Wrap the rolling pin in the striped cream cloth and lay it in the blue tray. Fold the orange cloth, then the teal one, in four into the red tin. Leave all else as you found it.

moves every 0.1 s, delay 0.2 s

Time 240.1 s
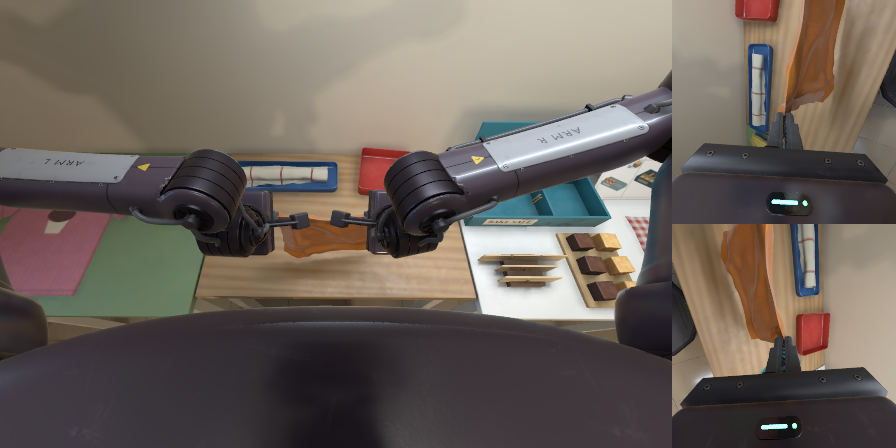C561 R515623324487582556504444583002e590541307 L464623324504582557501557418002e390552295 E500562

R516504501499501498500 L516504501499500498500e511494513
R532511505498501495500 L531511506497501496500e524487520
R538519514496501494500 L536518515495501497500e525493520
R535524523495502494500 L533523523494501498500e520505514
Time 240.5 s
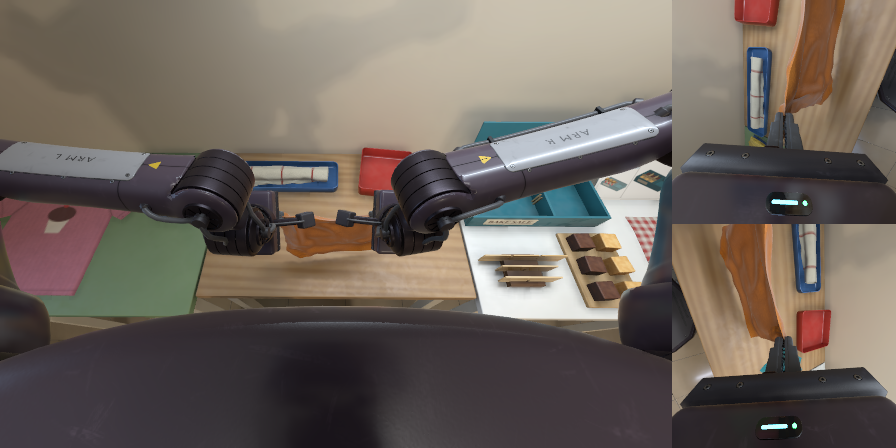C561 R522626325491583555502445583002e597542303 L471626325507583555503555417002e397549300 E500562

R522524534496501496500 L520524533495500501500e517508511
R508521543497500497500 L507522542497499503500
R501520546499500497500 L501519547499499504500e516513506
R499520546500501498500 L499520547500499505500
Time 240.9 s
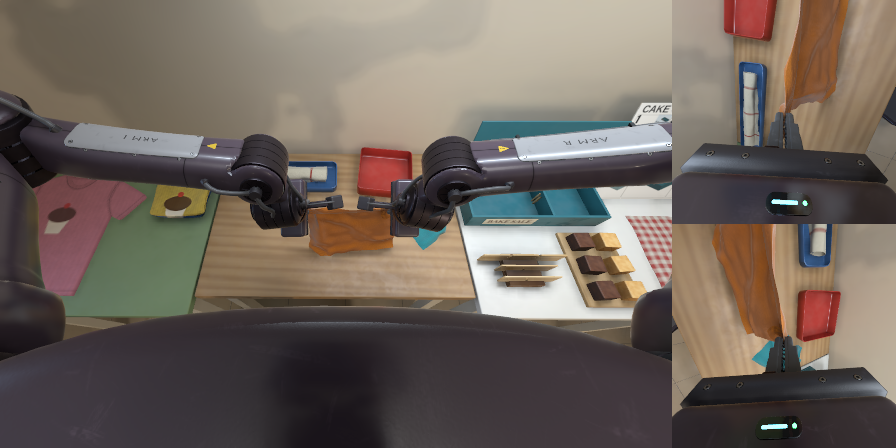C561 R531637340497587549500451587002e602546298 L479636340506587549502549413002e404552306 E500562

R500524543499501499500 L499524544499499504500
R500529540497500500500e479513513 L499530539498499503500
R499534536496499500500e476513515 L499535536496500501500
R499536532496499500500 L499536533495500500500
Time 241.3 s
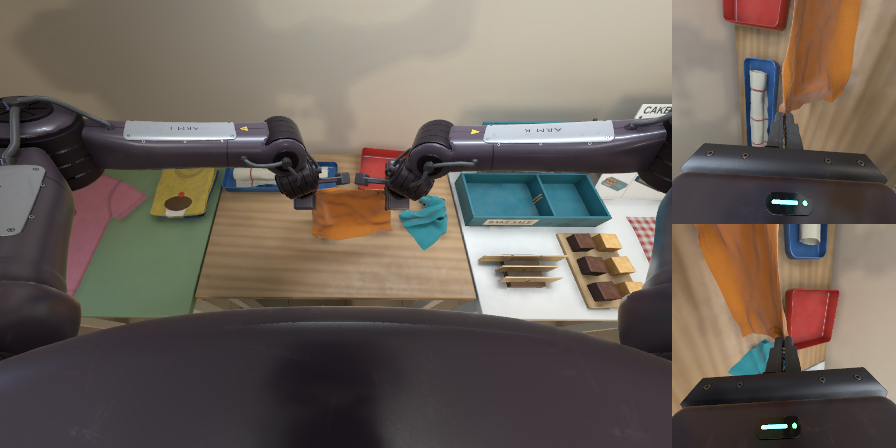C561 R532648359500588547500453588002e595551303 L480648359500588547500547412002e413558309 E500562

R498531526496500500500 L498532526496500500500
R498523518497500500500 L498524518497500500500
R498511509 L498512509
L499503501
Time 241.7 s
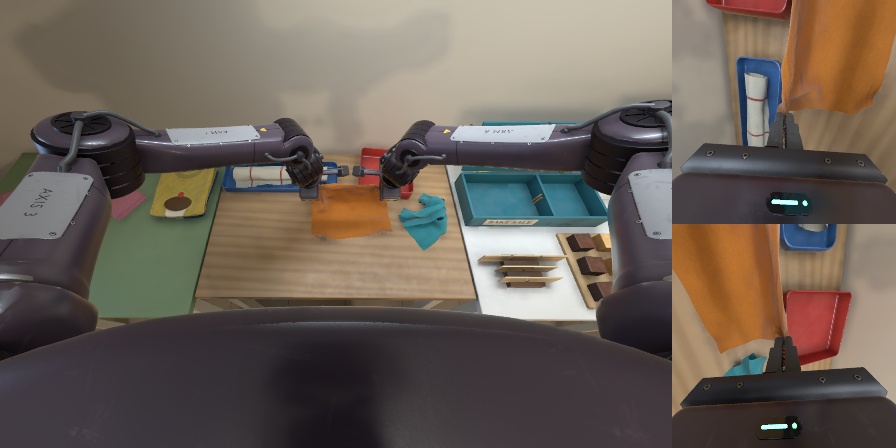C562 R532662372500591541500459591002e586557307 L480662371499591541500541409002e421564310 E500562

R500498498500500500500
hold
hold
hold
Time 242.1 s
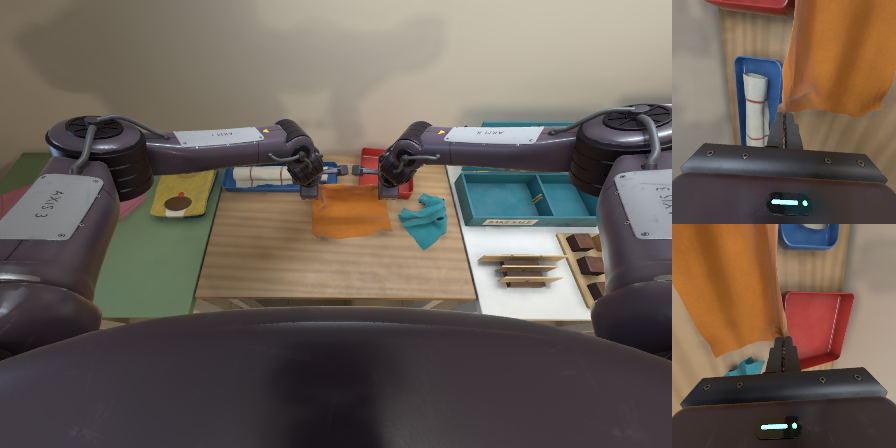C561 R532663373499591541500459591002e585558308 L480663372499591541500541409002e421565311 E500562

R499500499 L499499500
R499499499 L498499500
R499499499
hold
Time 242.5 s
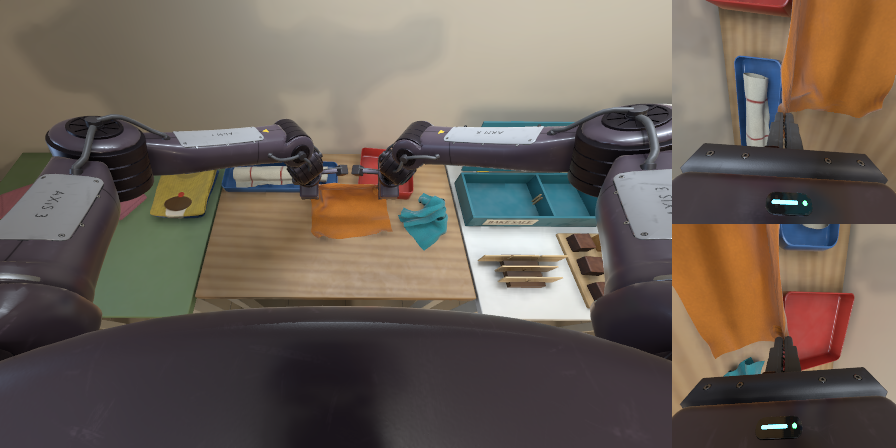C562 R532663373499591541500459591002e585558308 L480663373499591541500541409002e421565310 E500562

R500499499
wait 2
R501504495501499500500 L502504492502499500500
R504512489504498500500 L504512481504498500500
R506520483507497500500 L506520471506497500500
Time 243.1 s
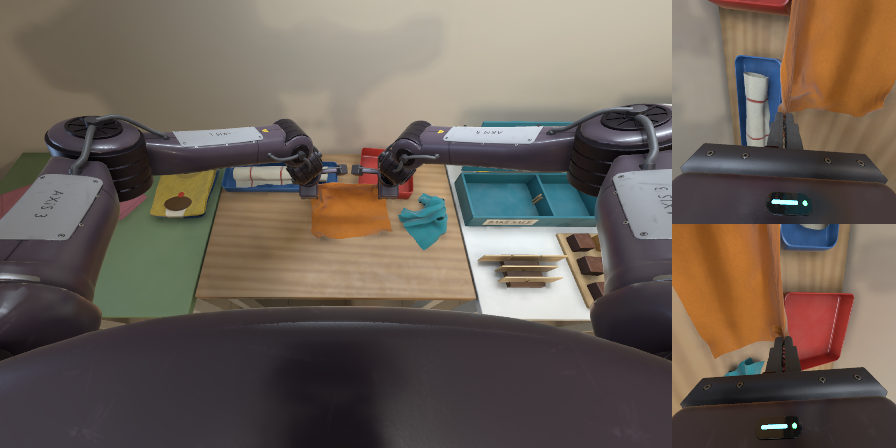C562 R532664372499591541499459591002e585559307 L480664372499591542501542409002e421565310 E500562

R507525480508496500500e509511493 L508525465508496500500e503517496
R507528479508496500500 L509528463509496500500e507518496
R507529480508496501500e510522488 L509529465508497501500
R506526482508497501500e510522487 L507527469507497501500
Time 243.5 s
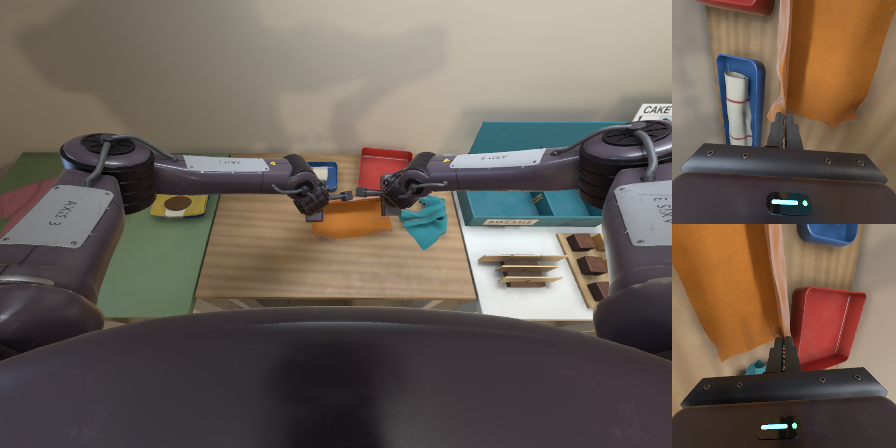C561 R535674365497586551494449586002e590563305 L483674358497586552506552415002e421572308 E500562

R505521485506497501500e506518490 L506521475506497500500
R503512491504498500500e503511494 L503512485
R501504496e500505498 L500505494501500500500
Re499502500
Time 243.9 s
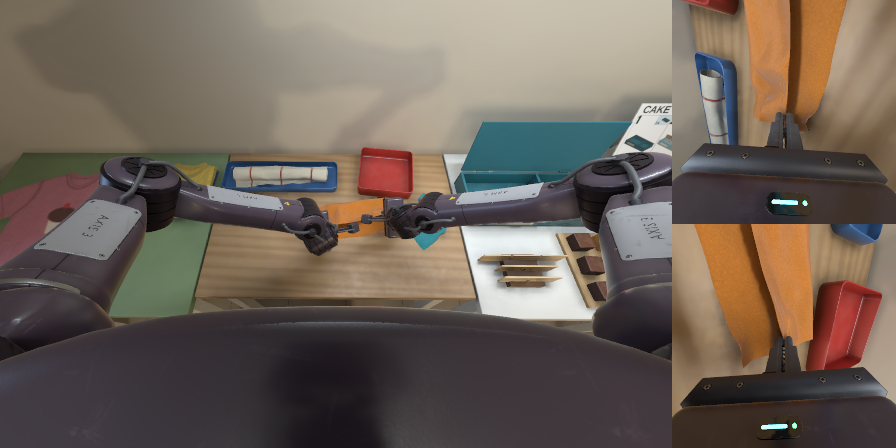C561 R537684359494581558492441581002e593571300 L486683348494581558508559419002e425579306 E500562

hold
L499499499
hold
hold
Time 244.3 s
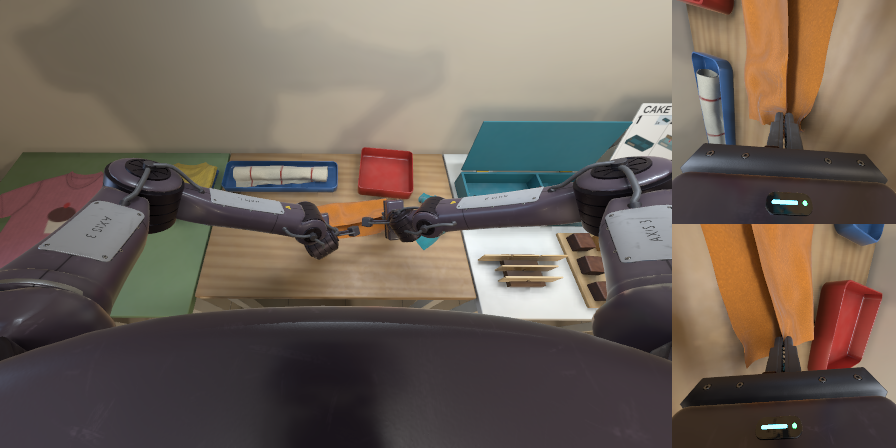C561 R537684359494581559491441580002e594571300 L486684347494581558508559420002e426579306 E500562

hold
hold
hold
R500500500500500500518 L499499499500499500518
hold
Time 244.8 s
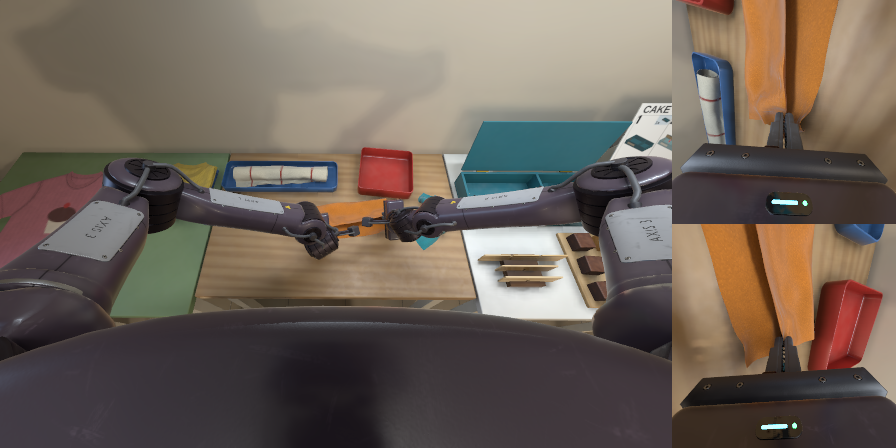C561 R537684359494581559492441580002e593571300 L486684348494581558508559419002e426579306 E500562

R500500499
hold
hold
hold
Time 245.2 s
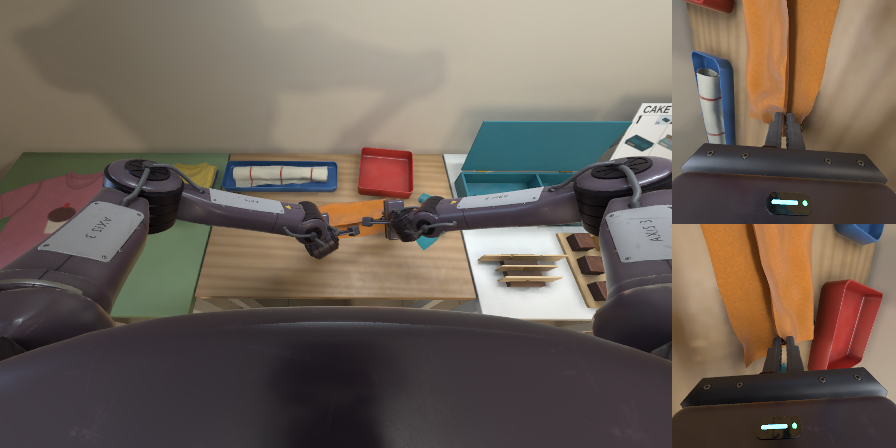C561 R537684359494581558492441580020e593571300 L486684347493581558509559420020e426580306 E500562

hold
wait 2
R500493495 L500493495
R500483488 L501484488
R500478484 L501479484
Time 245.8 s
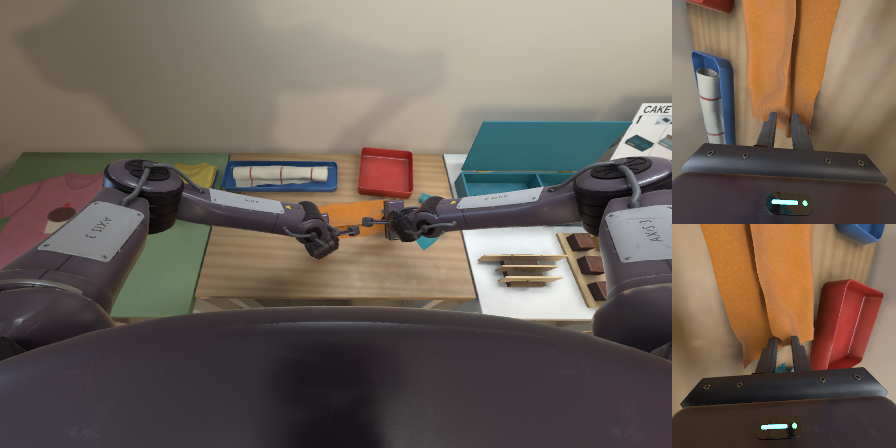C561 R537683358494581558492441580020e594570299 L486683346493581558509559419020e425579306 E500562

R501479484 L501479484
R501485489 L500485489
R500493496
hold
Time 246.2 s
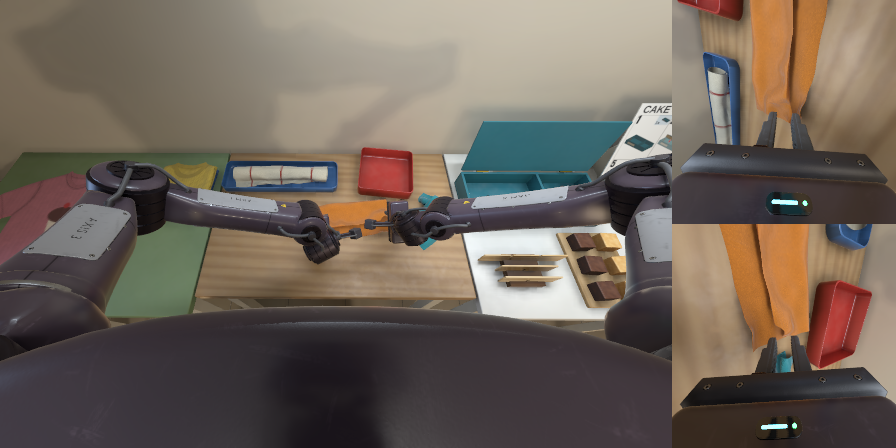C561 R538675352494581559492441580020e600566297 L486674341494581558509559419020e421579305 E500562

L500500500
R499500499500500500524 L500499499501500500488
R499499499499505502500 L499499501499500500500
R499499500496513505500 L499500504495500499500
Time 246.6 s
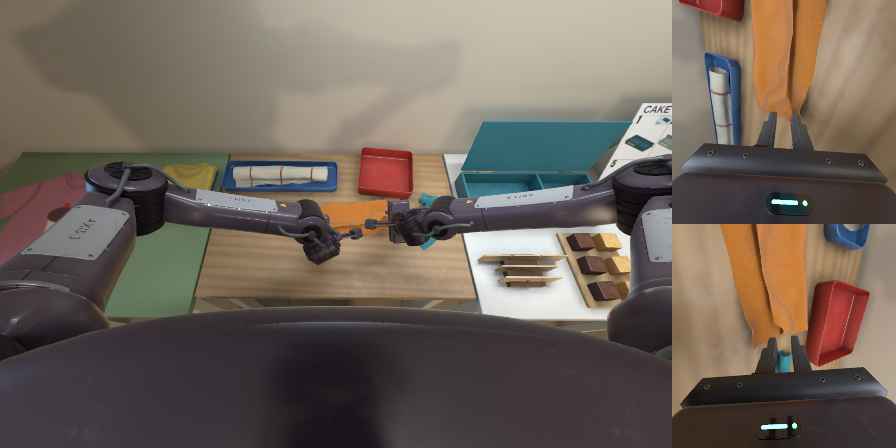C561 R538675352494581558492441580020e600566296 L486674341493581559509559420020e421579305 E500562

R500500502494520508500e495510500 L498501507493500499500
R499501503493524509500 L497501509492500499500
R499500503493525510500 L498502510492500499500
R500500502493526510500 L498501509492500499500
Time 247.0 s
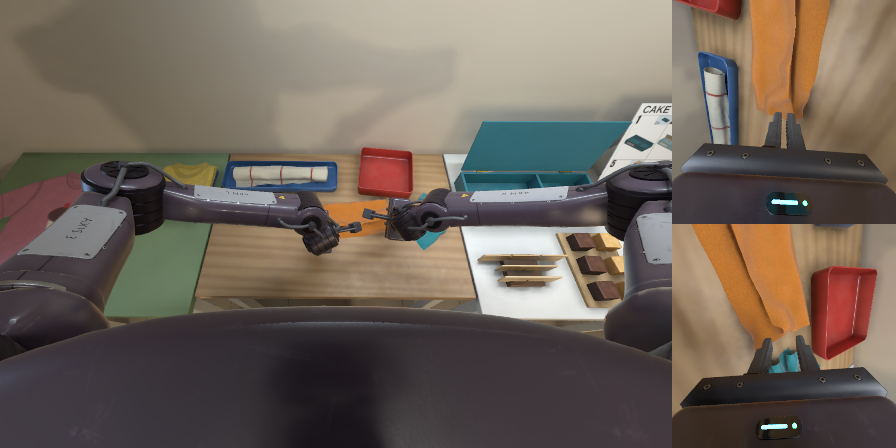C561 R538675353500585553520449583044e599570296 L486675344494586551509551414006e420579305 E500562

R499500501493525510500e490511502 L498501508491500499500
R498500501492525510500 L498500509491500499500
R498500502492525510500 L498501509492500499500
R498500502493526510500 L497501509492500499500
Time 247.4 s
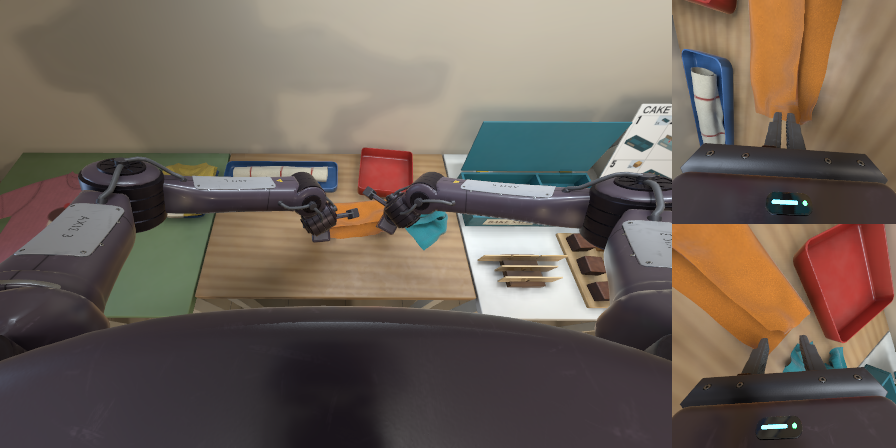C561 R538676354504591541558464573044e596575296 L485676349496592539510539408006e421578306 E500562

R498499501493526510500 L498500509492500499500
R498499501492525510500e490507504 L499500509492500499500
R497500502493525510500 L498500509491499499500
R497500502493525510500 L497500509491499499500
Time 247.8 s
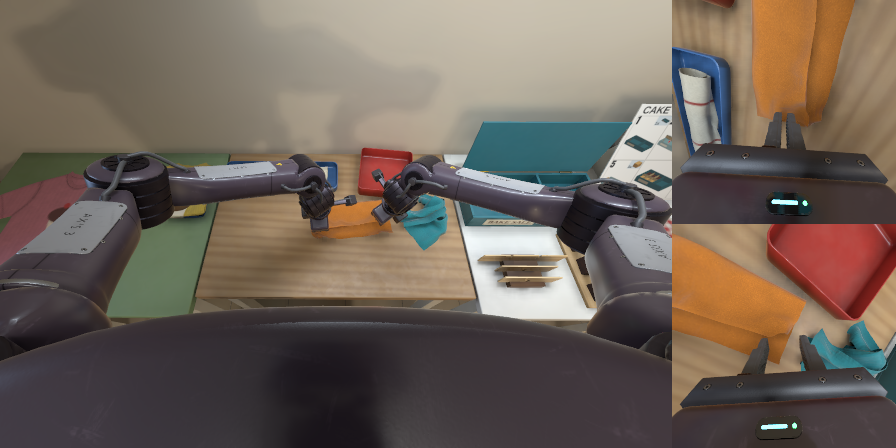C561 R537676355504596529587483547044e592579296 L485677353497596527510527404006e424577307 E500562

R497499501493522509500 L499500508493500499500
R498499501495518507500 L498500506495500500500
R498499500497512504500 L499499503496500500500
hold
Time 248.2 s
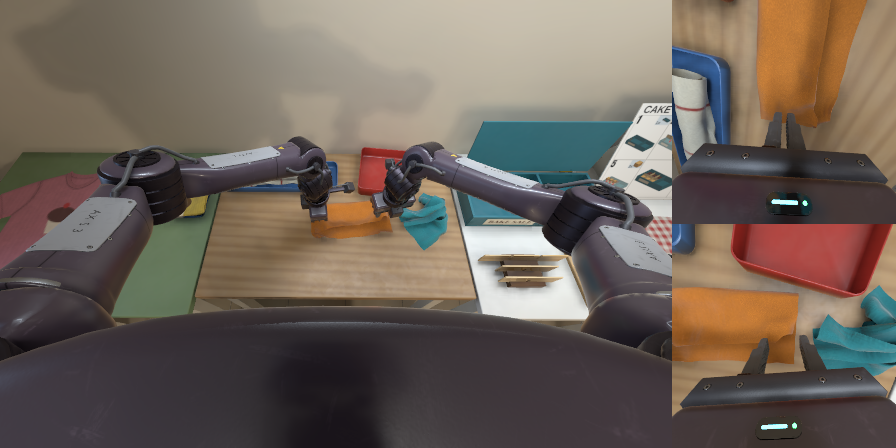C561 R536676356498598518599499516044e590582296 L484677357498599516511516402006e429576308 E500562

hold
R500499498500500500500
hold
hold
hold
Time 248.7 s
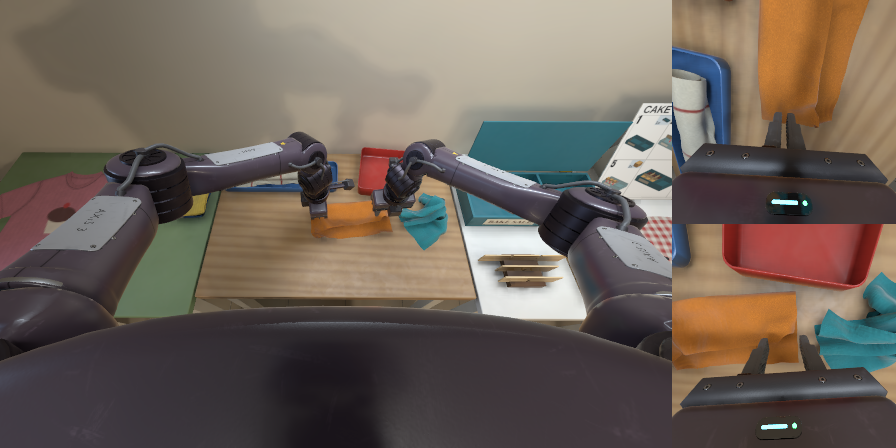C561 R536676356498598517599500511044e589583296 L484677357498599514511514402006e430576308 E500562

L499499498
hold
L499499498
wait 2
R500499498500491499494 L502499496500500500529
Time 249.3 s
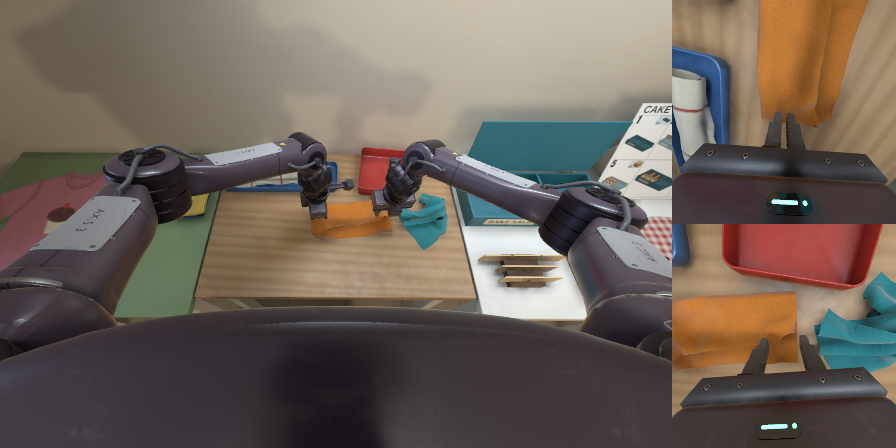C561 R536676356498598517599500511044e589583296 L484677357498599514511514402006e430576308 E500562

R501499496500482497500 L504499492
R501499495500477496500e499492505 L505499490
R501499494500474496500e500491505 L505499489
R501500494500473496500e500492504 L506499489499501499500
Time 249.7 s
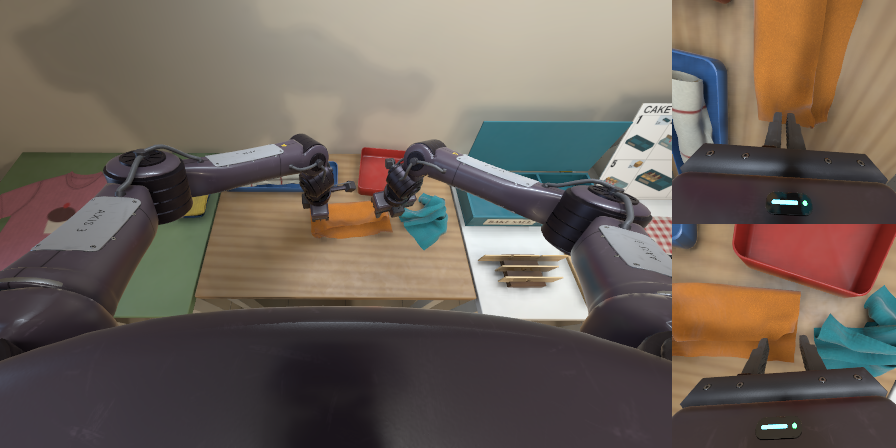C561 R536676355498599517594497534038e590581297 L485677355498599514511514402013e430577308 E500562

R501500494501473496500e500493504 L506499489
R501499494500473495500 L506499489
R501499494500473495500 L505500489499500500500
R500500494500473496500 L506499489
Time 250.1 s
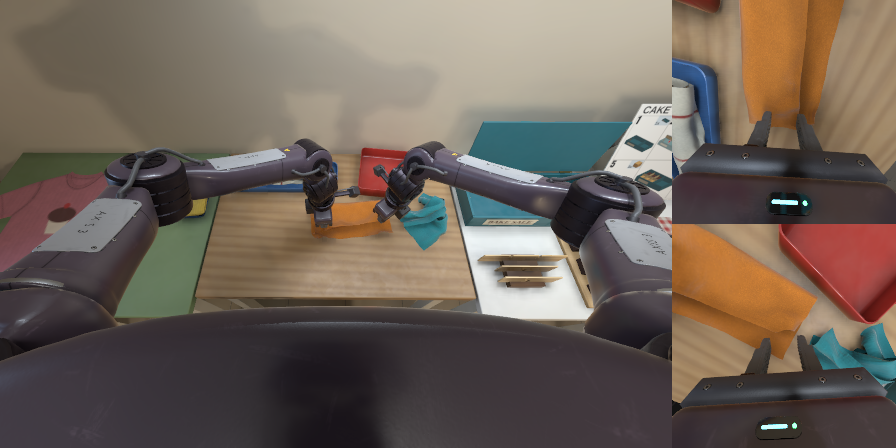C561 R537676353497599516572491569038e591577298 L488677350499599513511513401035e430578308 E500562

R501500494500473496500 L506499489
R501499494500473495500 L506500488
R501499494500473495500 L505500488499501500500e505500501
R501499494500473496500 L505499489e505498502
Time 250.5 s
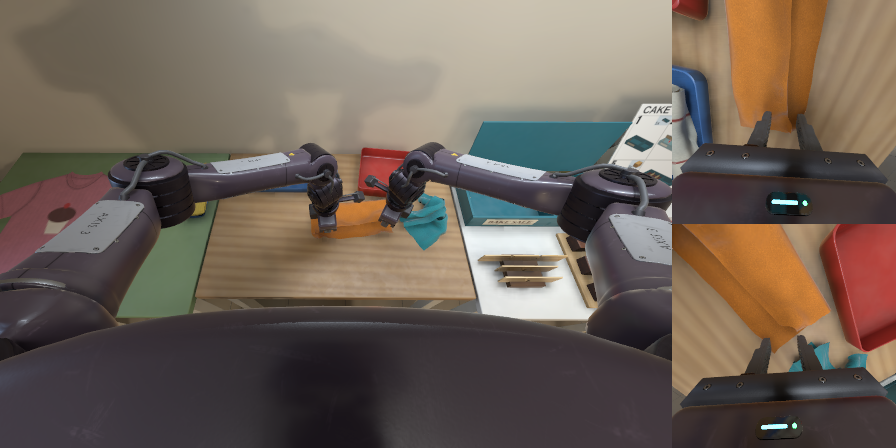C561 R537676351498599515536487592038e592575299 L491677346499599512511512401035e430579307 E500562

R501499494500474496500 L505499490
R501499495500478496500 L505499491
R500499496500484497500 L503499493
R500499498501492499500
